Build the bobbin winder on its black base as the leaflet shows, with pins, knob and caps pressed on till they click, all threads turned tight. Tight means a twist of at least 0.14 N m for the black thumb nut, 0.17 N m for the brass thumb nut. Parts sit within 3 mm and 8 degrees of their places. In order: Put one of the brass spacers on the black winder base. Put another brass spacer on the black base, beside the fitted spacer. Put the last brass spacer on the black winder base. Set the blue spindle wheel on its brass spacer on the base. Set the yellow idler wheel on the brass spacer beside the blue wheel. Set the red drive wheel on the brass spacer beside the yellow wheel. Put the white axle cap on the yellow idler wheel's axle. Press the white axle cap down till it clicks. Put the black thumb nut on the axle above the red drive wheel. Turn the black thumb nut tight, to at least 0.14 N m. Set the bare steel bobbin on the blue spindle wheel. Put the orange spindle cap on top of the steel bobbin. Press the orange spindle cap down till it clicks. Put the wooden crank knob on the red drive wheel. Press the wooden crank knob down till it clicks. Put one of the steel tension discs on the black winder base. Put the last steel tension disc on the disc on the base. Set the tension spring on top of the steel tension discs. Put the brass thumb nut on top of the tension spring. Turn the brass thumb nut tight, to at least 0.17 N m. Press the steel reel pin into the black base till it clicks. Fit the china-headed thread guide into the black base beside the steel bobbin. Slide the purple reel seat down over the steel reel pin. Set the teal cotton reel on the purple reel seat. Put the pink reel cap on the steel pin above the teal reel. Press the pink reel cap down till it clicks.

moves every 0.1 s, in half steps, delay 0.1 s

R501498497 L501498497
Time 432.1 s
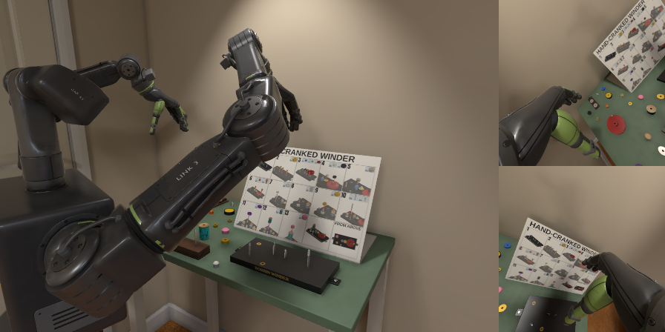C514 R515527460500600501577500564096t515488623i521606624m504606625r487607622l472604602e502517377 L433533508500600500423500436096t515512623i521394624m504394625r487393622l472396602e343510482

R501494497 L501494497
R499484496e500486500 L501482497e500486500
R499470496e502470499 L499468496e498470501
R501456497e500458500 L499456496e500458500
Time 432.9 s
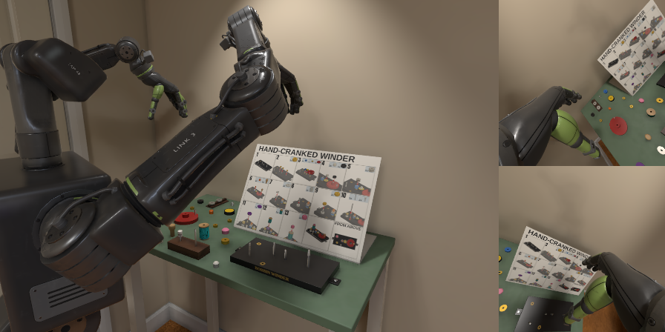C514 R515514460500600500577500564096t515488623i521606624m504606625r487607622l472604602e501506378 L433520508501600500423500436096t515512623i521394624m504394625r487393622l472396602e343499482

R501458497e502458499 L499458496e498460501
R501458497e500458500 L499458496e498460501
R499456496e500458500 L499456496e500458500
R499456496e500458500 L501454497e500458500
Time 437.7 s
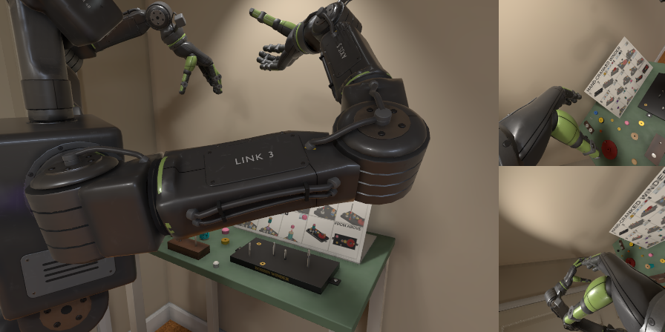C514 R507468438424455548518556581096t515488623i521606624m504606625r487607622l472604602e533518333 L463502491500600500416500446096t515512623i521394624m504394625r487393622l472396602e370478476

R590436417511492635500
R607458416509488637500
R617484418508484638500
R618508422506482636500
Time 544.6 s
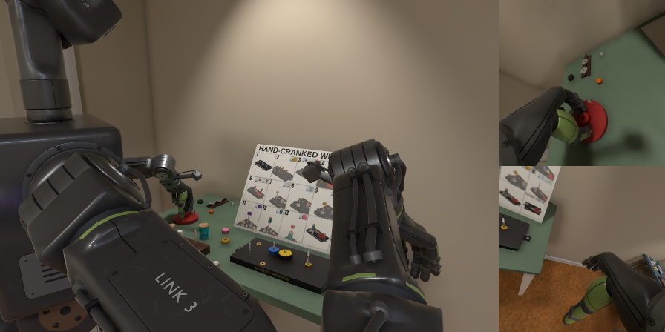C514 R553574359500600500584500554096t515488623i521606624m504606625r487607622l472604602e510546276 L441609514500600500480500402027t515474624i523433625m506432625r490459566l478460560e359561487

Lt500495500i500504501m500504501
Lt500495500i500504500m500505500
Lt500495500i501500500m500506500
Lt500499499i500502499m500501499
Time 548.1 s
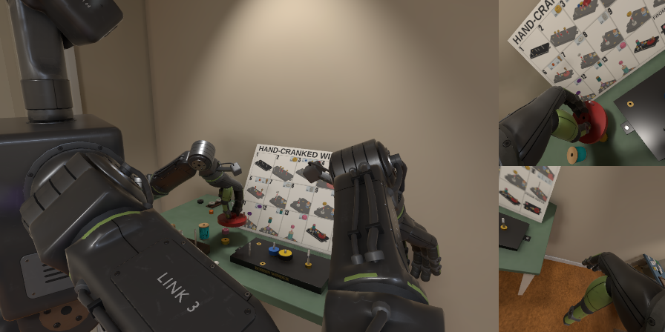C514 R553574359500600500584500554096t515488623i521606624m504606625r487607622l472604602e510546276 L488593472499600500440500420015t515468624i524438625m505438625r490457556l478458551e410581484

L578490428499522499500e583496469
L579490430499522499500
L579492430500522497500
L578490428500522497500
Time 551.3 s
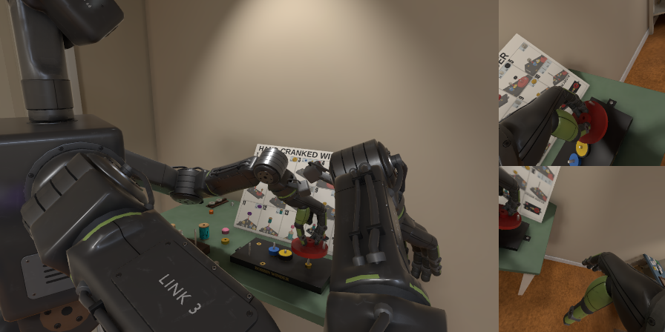C514 R553574359500600500584500554096t515488623i521606624m504606625r487607622l472604602e510546276 L536592429500600499410499456015t515468624i524438626m505438625r490457556l478458551e455568462

L497504500
L497508500
L496508501
L497508503
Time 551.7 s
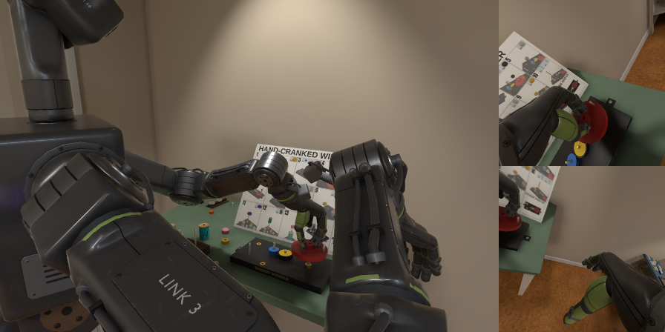C514 R553574359500600500584500554096t515488623i521606624m504606625r487607622l472604602e510546276 L536594428500600499410499456015t515468624i524438626m505438625r490457556l478458551e455569462

L499508501
L497508500
L497508500
L497508500t502482494i498511496
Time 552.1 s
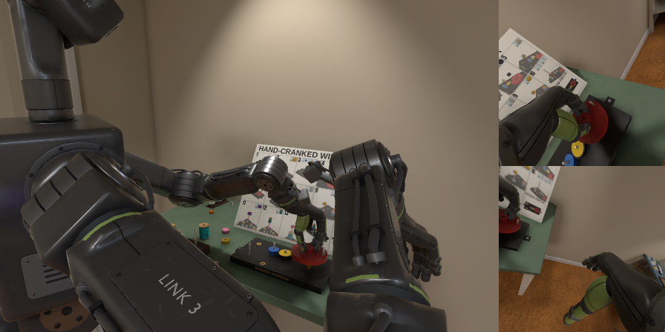C514 R553574359500600500584500554096t515488623i521606624m504606625r487607622l472604602e510546276 L536597429499600499410499456015t515468624i524438626m505438625r490457556l478458551e454571462

L499508501
L499508501
L497508500
L497508500
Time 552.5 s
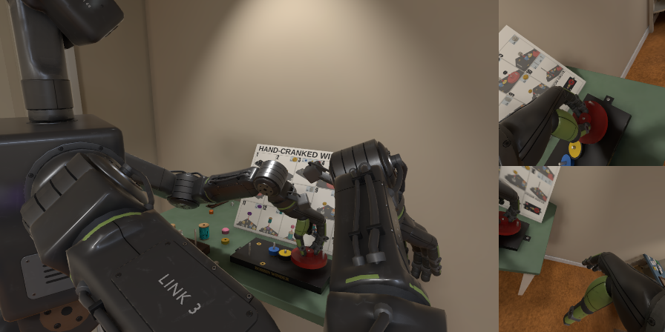C514 R553574359500600500584500554096t515488623i521606624m504606625r487607622l472604602e510546276 L536599429500600500410499456015t515468624i523439625m505438625r490457556l478458551e453572462

L497508500
L496508501
L497508500
L497508500
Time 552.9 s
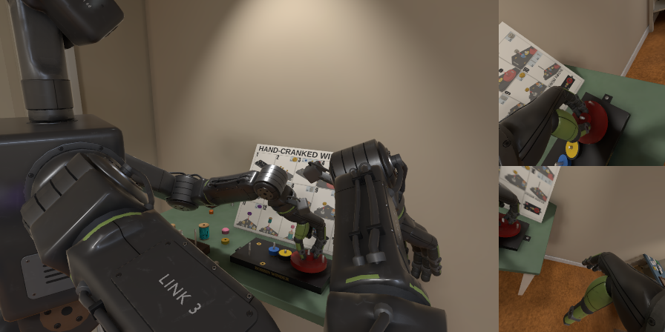C514 R553574359500600500584500554096t515488623i521606624m504606625r487607622l472604602e510546276 L536602429499600499410499456015t515468624i523439625m505438625r490457556l478458551e452573462

L497506500
L497496500
hold
hold
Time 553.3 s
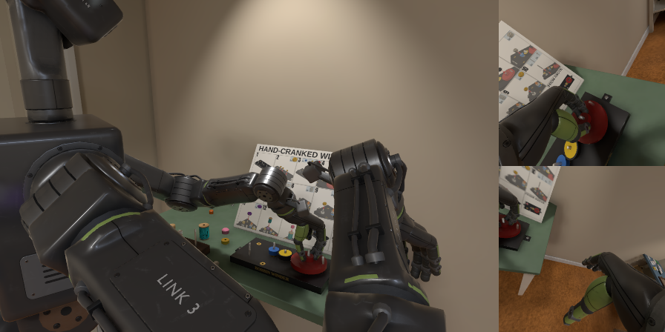C514 R553574359500600500584500554096t515488623i521606624m504606625r487607622l472604602e510546276 L536602429500600499410500456015t515468624i523439625m505438625r490457556l478458551e452573462

hold
hold
hold
L499498501t502486496i499508498m500506498
Lt501495499i500503499m500502499
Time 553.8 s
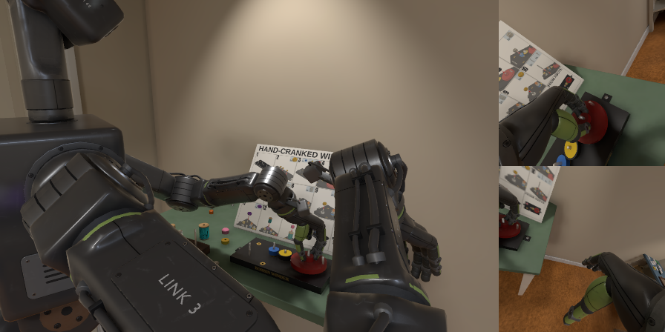C514 R553574359500600500584500554096t515488623i521606624m504606625r487607622l472604602e510546276 L536602429500600499410499456015t515468624i523439625m505438625r490457556l478458551e452573461

Lt500501500i500499500m500499500
Lt500503500i500497500m500497500
Lt500505500i499495500m500495500
Lt500506500i500493500m500493500r500500503l501502502
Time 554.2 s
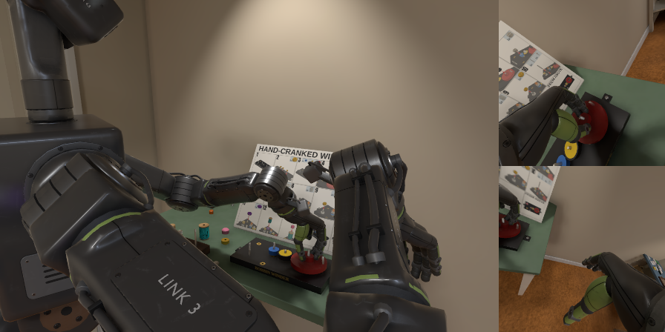C514 R553574359500600500584500554096t515488623i521606624m504606625r487607622l472604602e510546276 L536602429500600499410499456019t514471624i524437625m505436625r490457556l478458551e452573462

L496498501m501495500r500501504l501503503
Lt501502500m501498500r500502507l500502505
Li500499500r500501504l500501504
Lr499499504
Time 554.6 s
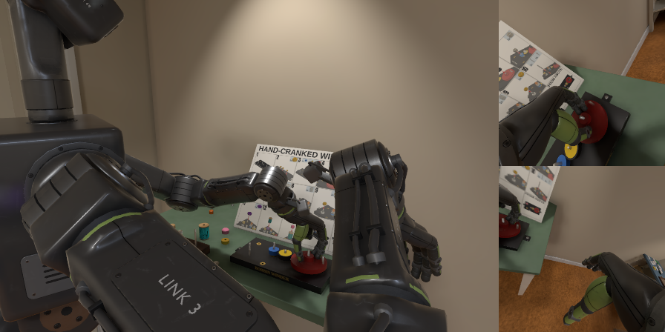C514 R553574359500600500584500554096t515488623i521606624m504606625r487607622l472604602e510546276 L536602429500600499410499456031t515476624i524430625m506430625r490458560l479461554e452573462

Lr500500502l501500502
Lr500500502
Ll501500502
L497496500r500501501l500500502
L497482500r500501501
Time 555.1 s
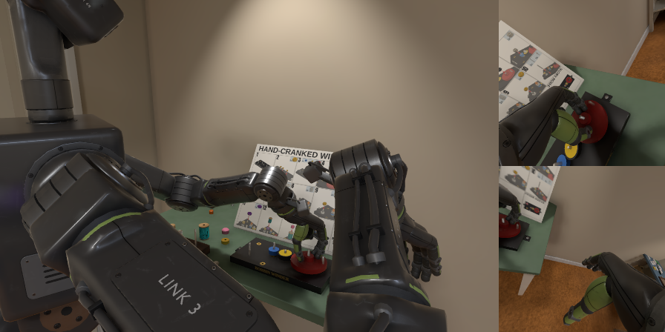C514 R553574359500600500584500554096t515488623i521606624m504606625r487607622l472604602e510546276 L536602429500600499410499456031t515476624i524430625m506431625r490459564l479461558e452573462

L496464501500502500500t500499500r500501501
L483450502501508499500t500493499i500503500m500503500l500500499
L464448505500516500500t500499500i501500500m500501500l501500500
L443466508500526500500t500492498i500504499m500504499r500500499l500500499
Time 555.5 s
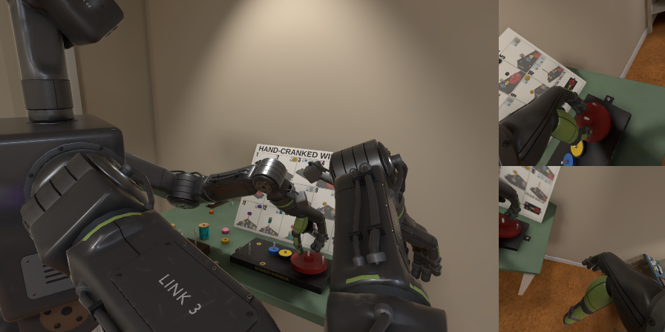C514 R553574359500600500584500554096t515488623i521606624m504606625r487607622l472604602e510546276 L535596429500600500409500458029t515474624i523431625m506431625r490460566l479461559e453571463

L430486512500534500500t500502500i500501500m500501500r500500501l500500501
L424498511500538500500m500500501
L423498510500538500500m500499501r500500501
L424498508500538500500m500499500
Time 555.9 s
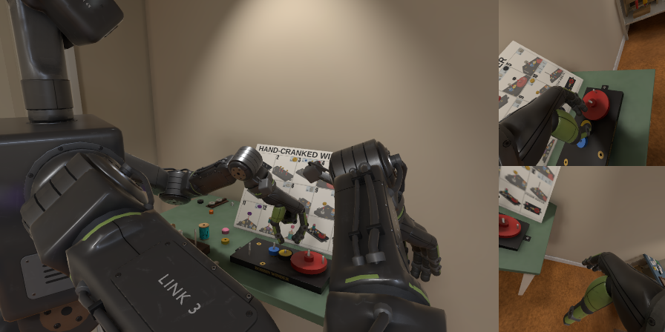C514 R553574359500600500584500554096t515488623i521606624m504606625r487607622l472604602e510546276 L521592431500600500402500480024t515472624i524433625m506433625r490460566l478461560e443572473

L426498510499538501500e433496549
L424498511499538501500
L424498511500538500500
L424500511500538500500
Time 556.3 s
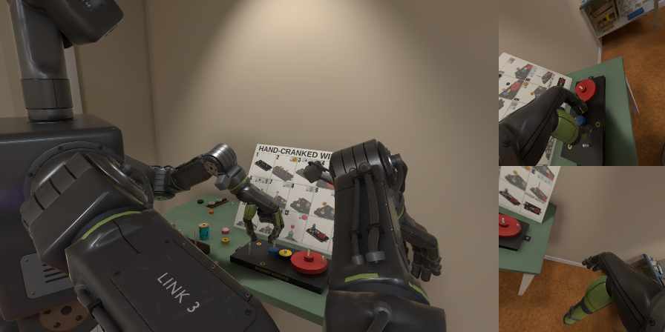C514 R553574359500600500584500554096t515488623i521606624m504606625r487607622l472604602e510545275 L505592433500600500400500508026t515474624i524433625m506432625r490460566l478461560e428572484

L423500510499538501500
L424498511499538501500
L426502510500536500500
L429520510500534500500
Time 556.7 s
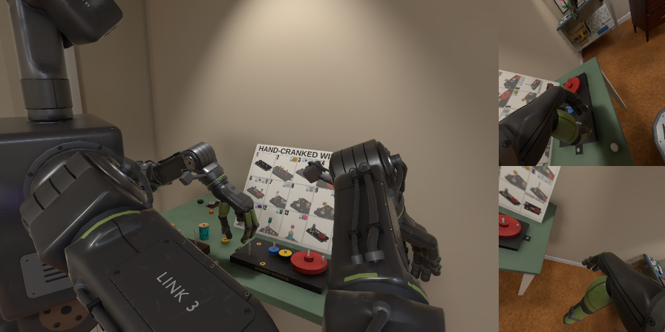C514 R553574359500600500584500554096t515488623i521606624m504606625r487607622l472604602e510545275 L489592435500600500407500536026t515474624i524433625m506432625r490460566l478461560e412570491

L437540508499532501500
L460554506499520501500
L484556503
L497536500
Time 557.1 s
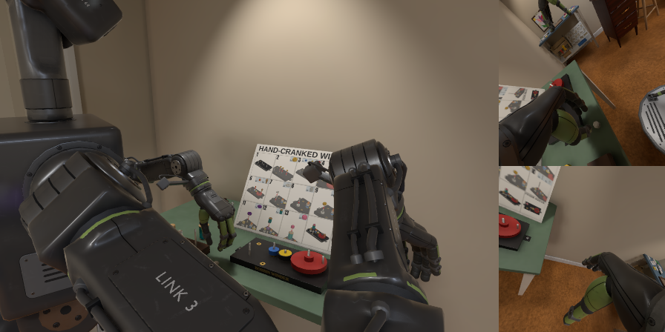C514 R553574359500600500584500554096t515488623i521606624m504606625r487607622l472604602e510545275 L477600437500600500417500556026t515474624i524433625m506432625r490460566l478461560e397568494

L500512500
hold
hold
hold
L497502500
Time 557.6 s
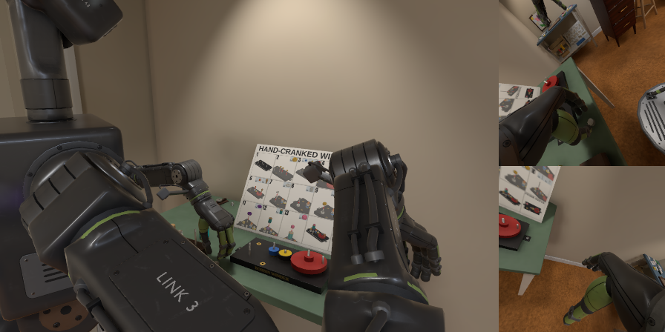C514 R553574359500600500584500554096t515488623i521606624m504606625r487607622l472604602e510545275 L477605437500600500417500556026t515474624i524433625m506432625r490460566l478461560e395570493

L499508501
L499510501
L499510501
L497510500
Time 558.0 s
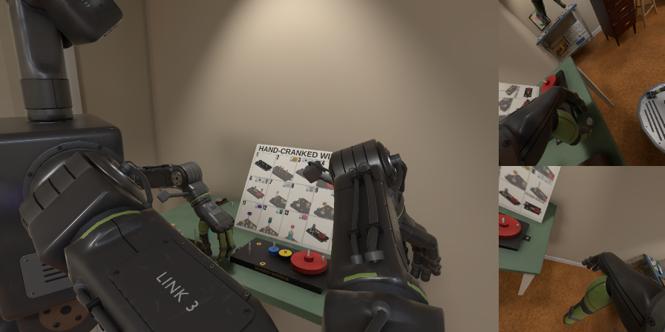C514 R553574359500600500584500554096t515488623i521606624m504606625r487607622l472604602e510545275 L477607437500600500417500556026t515474624i524433625m506432625r490460566l478461560e395570493

L497508500
L499508501
L499510501
L499510501
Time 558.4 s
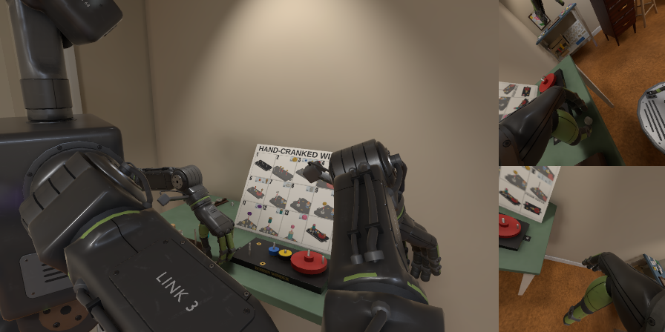C514 R553574359500600500584500554096t515488623i521606624m504606625r487607622l472604602e510545275 L477609437500600500417500556026t515474624i524433625m506432625r490460566l478461560e394571492

L499508501
L497508500
L497510500
L499510501
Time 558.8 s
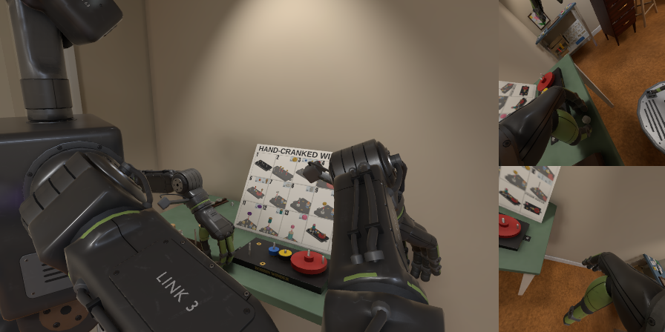C514 R553574359500600500584500554096t515488623i521606624m504606625r487607622l472604602e510545275 L477611437500600500417500556026t515474624i524433625m506432625r490460566l478461560e394572492

L500510500
L500510500
L497498500
Li500499500
